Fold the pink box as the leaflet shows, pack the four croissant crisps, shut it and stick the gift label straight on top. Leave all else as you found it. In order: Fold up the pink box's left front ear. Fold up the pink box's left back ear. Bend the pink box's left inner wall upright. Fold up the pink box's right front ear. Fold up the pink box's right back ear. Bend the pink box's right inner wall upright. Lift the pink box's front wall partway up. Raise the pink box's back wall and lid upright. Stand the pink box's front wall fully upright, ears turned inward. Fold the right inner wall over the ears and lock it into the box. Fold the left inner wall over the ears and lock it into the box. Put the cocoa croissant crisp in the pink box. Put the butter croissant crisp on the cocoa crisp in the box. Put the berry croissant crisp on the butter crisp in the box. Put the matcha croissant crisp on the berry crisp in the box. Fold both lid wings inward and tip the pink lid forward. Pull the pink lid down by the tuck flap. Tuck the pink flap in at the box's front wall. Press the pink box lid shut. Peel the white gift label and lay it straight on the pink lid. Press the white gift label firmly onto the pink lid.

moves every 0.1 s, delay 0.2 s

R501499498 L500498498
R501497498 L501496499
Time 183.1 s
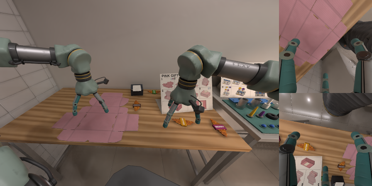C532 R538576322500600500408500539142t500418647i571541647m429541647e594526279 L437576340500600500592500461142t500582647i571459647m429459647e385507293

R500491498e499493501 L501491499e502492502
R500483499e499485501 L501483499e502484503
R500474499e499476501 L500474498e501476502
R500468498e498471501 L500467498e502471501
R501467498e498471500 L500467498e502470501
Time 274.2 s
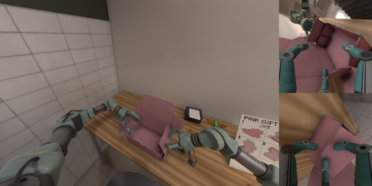C532 R539633325444575535436434540046t500469633i527515632m473515632e616599251 L490628357581532451441549436102t500559647i551471647m449470646e410592326

Lm480507497
Ri500501501
Rm499501501
hold
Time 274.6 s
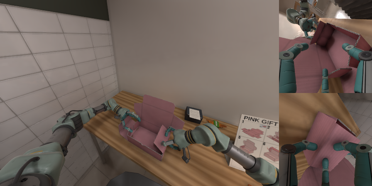C532 R535632327445576534435435540046t500469633i527515632m474515632e613599255 L490628357581532451441550436101t500558646i551471647m449470646e410592326

hold
R496506502497500495500 Lt500502500m480508497
R493511504494500491500
R492512505492500487500i501500500 Lt500502501
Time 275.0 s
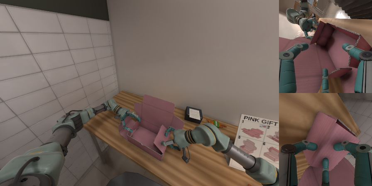C532 R535632327445576534435435540046t500469633i527516633m474515633e613599255 L490628357581532451441550436101t500558646i551471647m449470646e410592326

R494509504491501486500e486479530
R496507503491501485500
R497505502491500485500m498500501 Lt500502500
R498506501491500486500i501499501
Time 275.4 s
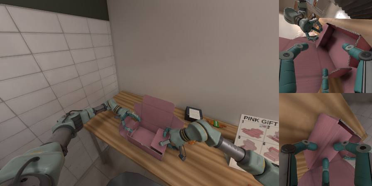C532 R533635328453583529429444544046t500469633i526516632m474516632e609595263 L490628357581532451441550436101t500558647i551471647m449470647e410592326

R498506501491500486500
R498508501491500486500 Lm479509497
R498509501491500486500 Lt500503499
R499510500491500486500
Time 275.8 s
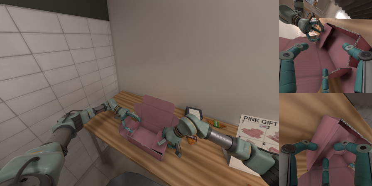C532 R533638328469593520421463549046t500469633i527515632m473516633e604587272 L490628357581532451441550436101t500559647i551471647m449470647e411592326

R500511500491500486500
R500512500492500485500t500501500i497498499m503498499
R499513501492500486500t500506498i491495496m509495496
R500513501493500489500t500513494i483490490m517490490
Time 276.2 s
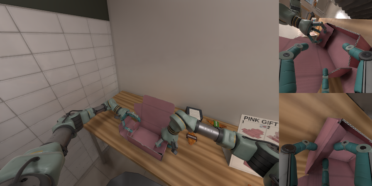C532 R533641328484598509417482552047t500469633i527515633m472516633e597582280 L490628357581532451442550436101t500559646i551471647m450471647e411592326

R501513501495500493500t500519490i477486483m523486483 Lm478508496
R503512501497500497500i481489486m519489486
R503512502t500519492i485490491m515490491 Lt500503500
R505512503499500501500t500519493i492492498m509492497
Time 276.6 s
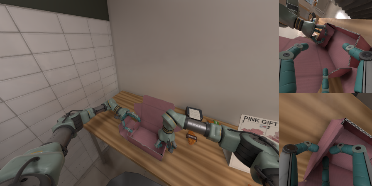C532 R533645328498600501415498553022t500474629i513509625m486509625e590579285 L490628357581532451442550436101t500559646i551471647m450471647e411592326

R506512504499500503500 Lm478507495
R507513506i491493497
R507512507500500504500 Lm479507495
R507509507500500503500i490493494m508493493 Lt500503500
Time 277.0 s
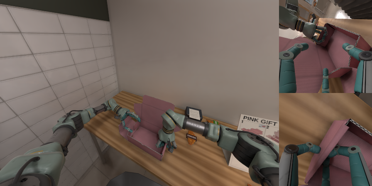C532 R535647329499600499415500553010t500480628i508506623m493506623e590579286 L490628357581532451441550436102t500559646i551471647m449471647e411592327

R506506505499499503500t500518492i485490491m513490490
hold
R504505504500500502500
R504506504t500517491i485489488m514490488 L499512497m481508496
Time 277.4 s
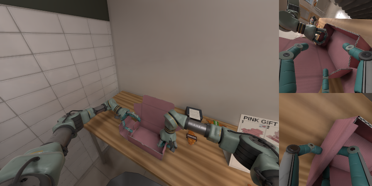C532 R536648330496600497415498553007t500483628i507506625m493506625e591581285 L491628357581532451442550436103t500559647i551471647m448470647e411592326

Rm514490486
Ri485489486 Lm482508497
Lt500502500
hold
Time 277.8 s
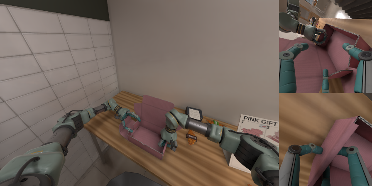C532 R537648330494600497415497553006t500485629i506506627m493506627e591581285 L491628357581532451442550436103t500559647i551471647m447470646e411592326

Lm483509497
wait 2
L501510496m484509498
L502506495
L503495494
L504485494498501501500t500497500i496502500m495506499
L507486490504504501500t500488500i489506500m508505500
L510492486511508500500t500488500m514500500
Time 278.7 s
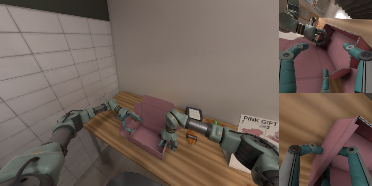C532 R537648330494600497415497553006t500485629i506506627m493507627e591581284 L491628356581532451441550436105t500561647i551471647m445471647e411592326

L512498483517511500500t500491500i490506499m514500501
L513501482520512499500i490506493m512503500
L513502482521512500500t500498500i490506490m511505498
L513503482521513499500t500496499i489506488m511505494
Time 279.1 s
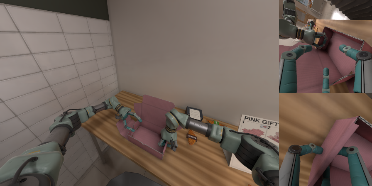C532 R537648330494600497415497553006t500485629i506507627m493507627e591581283 L494625352577538449437555445084t500549647i541476646m453474647e409589325

L513503482521513500500t500490493i496502494m511506490
L513504482521513500500t500488489i497502495m510506488
L514503482521512500500t500488488i499501498m504502494
L513503482521512500500t500495494m503502495
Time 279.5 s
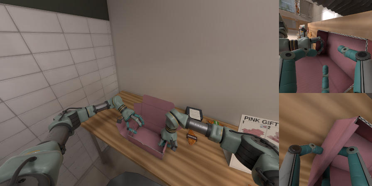C532 R537648330494600497415497553006t500485629i506507627m493507628e591581283 L497626347571548449432565467064t500546646i529483636m465480643e408588326

L513503482521512500500t500499498
L513504482521512500500t500501500
L514504482521512499500t500499498
L514503482521512499500t500498499i499500500m501500500
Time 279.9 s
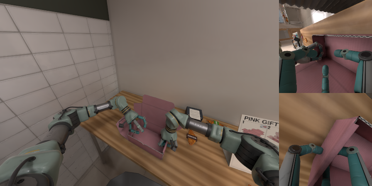C532 R537648330494600497415497553006t500485629i506507627m493507628e591581283 L502628341563562453429570497048t500533635i527484633m473484633e408586326

L513503482521512500500t500493499i489506495m510506495
L513503482521512500500t500500501i499500500m500499500
L513504482521513500500t500500499m498499501
L513504482521513500500i505497502
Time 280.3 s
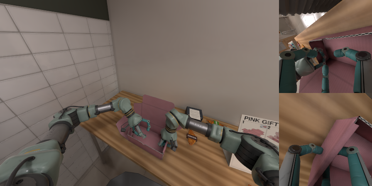C532 R537648330494600497415497553006t500485629i506507627m493507628e591581283 L506630335558572461431568524043t500531633i525485632m475486632e409585327

L513504482521512500500
L513504482521512500500
L513504481521512499500
L513504481522513499500
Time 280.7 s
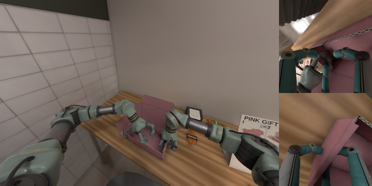C532 R537648330494600497415497553006t500485629i506507627m493507627e591581284 L509632330553579470436561547045t500531633i526485632m474485632e411584328

L513504481521512500500
L513504482521512500500
L513504482521512500500
L512504483520512500500
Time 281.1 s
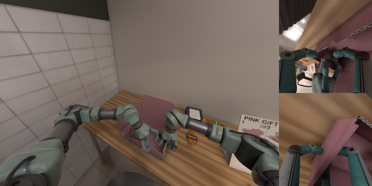C532 R537648330494600497415497553006t500485629i506507627m493507628e591581284 L513634325551585483445547569046t500531632i526484632m473485633e414584330

L509502487515508500500
hold
hold
hold
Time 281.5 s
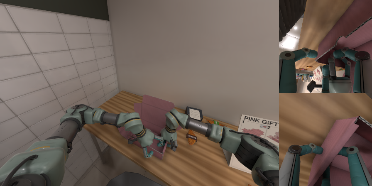C532 R537648330494600497415497553006t500485629i506507627m493507628e591581284 L517635319550587498457526586046t500531632i526484632m473485633e419584332

hold
hold
hold
L500500499
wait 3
L507501496
L514502493
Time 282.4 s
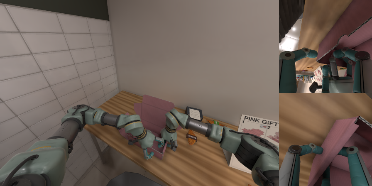C532 R537648330494600497415497553006t500485629i506507627m493507628e591581284 L518636318550587500457524587046t500531632i526484632m473485633e420585332

L519505491e521505505
L518507491
L512509494
L507511496
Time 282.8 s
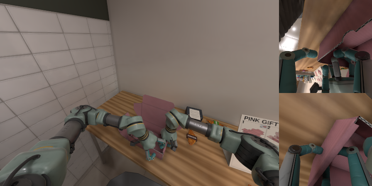C532 R537648330494600497415497553006t500485629i506507627m493507627e591581284 L521637317550587500457525587046t500531632i526484632m473485633e424586332

R501508499 L502511499
R501510499 L500512499
R501512499 L499513500
R501514499 L498514500m501499504
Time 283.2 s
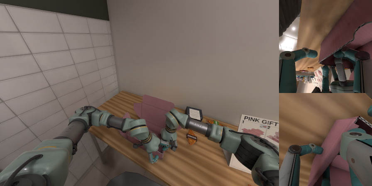C532 R537648330495600497415497553006t500485629i506507627m493507628e591581284 L524639315550586500458525587046t500531632i526484632m473485630e427588333

hold
L499512500m502500506
Lm503500507
hold
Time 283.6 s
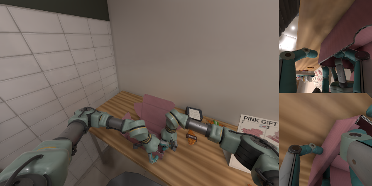C532 R538649331494600498415497553007t500485628i506507627m493507627e591581285 L524640316552585501458525587047t500531632i526484632m471484629e426589333

Lm503501508
Lm503501508
Lm503501508
Lm503501508
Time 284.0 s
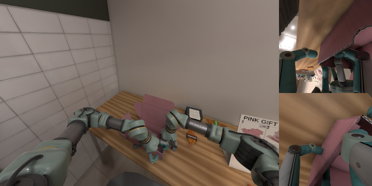C532 R538649331495600497415497553007t500485628i506507627m493507627e591581285 L524640317552585501458525587047t500531633i526484632m472483629e426589333

Lm503501508
hold
R501510500 L500512498m502502508
R503506503500499501500 L500508498
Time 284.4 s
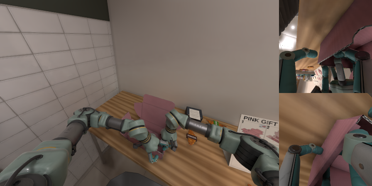C532 R538649331495600497415497553007t500485628i506507627m493507628e591581285 L524640317553585501459525587047t500531633i526484632m472484631e425589333

R504503506500498501500t500511494i489491490m511491490 L500504498m502501508
R505502506t500503499i496497498m504497498 L500504499
R506502505501499500500t500499500i500501500m499500500 L501505499
Rt500498500i502501500m498501500
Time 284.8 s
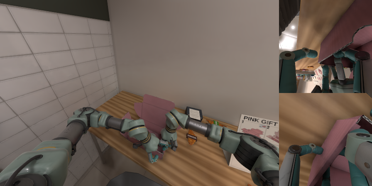C532 R538649331494600497415497552007t500485629i506507627m493507628e591581285 L524639316553585501458525587046t500531633i526484632m473485633e426589333

Rt500496500i503502500m497502500 Lm503500503
Rt500495500i505503500m495503500 Lm503502502
R500496498t500486503i517508503m483508503 Lm503503501
R499487499502500498500t500488504i516507504m483507504 Lm503503500
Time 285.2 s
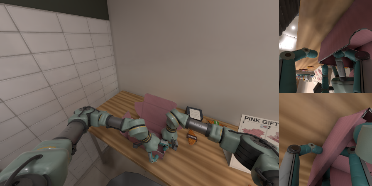C532 R539650331495600497414497551009t500483629i507508627m492508628e591581283 L524638316552585500458525587047t500531633i526484632m472483636e426588332

R499476499503500496500i514505504 Lm503503499
R498469500503500495500 Lm503502499
R498466500
R497466500 Lm503501500
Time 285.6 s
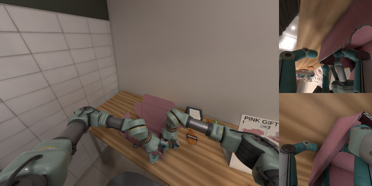C532 R539648331496600498414497551038t500471632i521514630m478514631e591579284 L524638315552586500458525587046t500531632i526484632m473485635e426588332

R500468499500500499500m499500501
R509478494 Lm504500500
R517489489
R517501490
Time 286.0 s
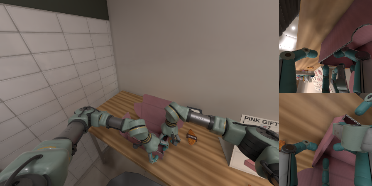C532 R538635331500600500414499551045t500469633i526515632m474516632e591571285 L524639315551586500458525587046t500531632i526484632m472485633e426588332

R510508493i501500501
R503513497 L499506498
R500514499 L499508498m505500501
R500514499
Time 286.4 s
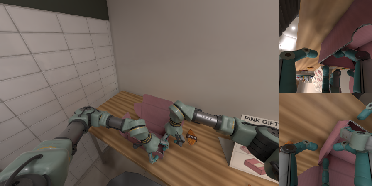C532 R542634329500600500414500551045t500469633i526515632m473516633e595570283 L524639315551586500458525587046t500531632i526484632m472485632e426588332

R500515499
R501514498
Ri500502503 Lm506499501
Ri500503504m500502504
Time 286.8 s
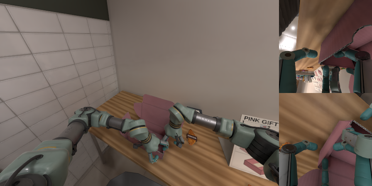C532 R542636329499600501414499551045t500469633i527514631m473514631e596572283 L524639316551586501458525587047t500531632i526484632m472485632e426589332

R502512498i500503505
Rm500503505
Ri500504506 Lm506498502
Rm499503506
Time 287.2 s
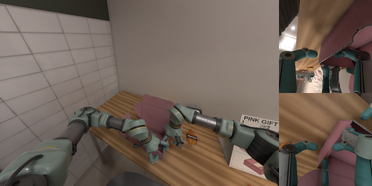C532 R542637330499600501414498551045t500469633i527514630m473514630e596572283 L524639316551586501458525587046t500531632i526484632m472485632e426589332

Ri500505507m499504506 Lm507498502
R502511498 L498500497
R501510498m498504506 L497489495
R501508498i500505506 L493480494
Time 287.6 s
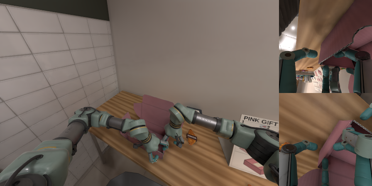C532 R542637330499600502414498551045t500469633i527514631m474514631e596572283 L524639316551586501458525587046t500531632i526484632m472485632e426589333

R501507498i500505506 L487475495
R501507498m497504505 L480476500m497501499e481480501
Ri500505505m497504504 L474481504m495501499e473480498
Ri500505504 L472476513498499500500m495501499
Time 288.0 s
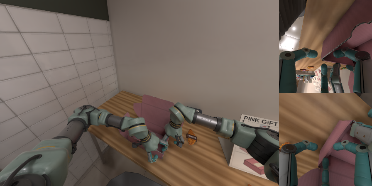C532 R542636330498600501414498551045t500469633i527515633m474515633e596572283 L522635315550587500457525587044t500531632i526484632m478483634e425586333

Rm496503503 L472465519496497501500
Ri501505503 L473453525494496501500
Rm496503502 L474449527493495501500
L470459532492494501500
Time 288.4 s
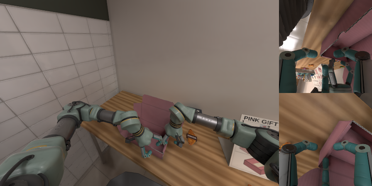C532 R542636329499600501414498551045t500469633i527515634m474516634e596571283 L513627318550587499456526586046t500531632i526484632m474484633e416578332

Ri501505503 L464475538490493502500
Ri501505503m496503502 L458490543488492502500
L455497546488491502500
Ri502505503 L455499547488491502500
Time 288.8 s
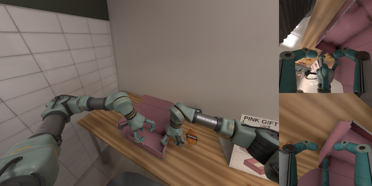C532 R542636329499600501414498551045t500469633i526516633m474516633e596571283 L503613328548587495450532580046t500531632i526484632m473484633e405569329

Ri502505503 L455499547488491502500
L455499547488491503500
Ri502505503 L455499547488491503500
L455499547488491503500
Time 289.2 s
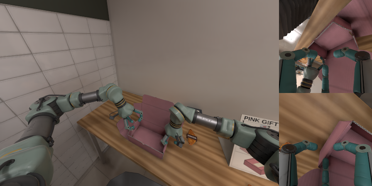C532 R542636329499600501414499551046t500469633i526516633m473516633e596572283 L488612344547587487442542569046t500531632i526484632m473484633e396567324

Rm496503503 L455499547488491502500
L459510543489492502500
Ri502505503m495503503 L466526536491493502500
L471543530492494502500
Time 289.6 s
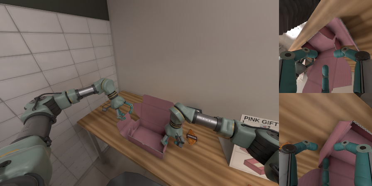C532 R542636329499600501414499551046t500469633i527516632m474516632e596572283 L475612358546586480435549558046t500531632i526484632m473484633e395565323

L474552526493495502500
L480543520495496502500
Rm495502503 L488526511
L496509504
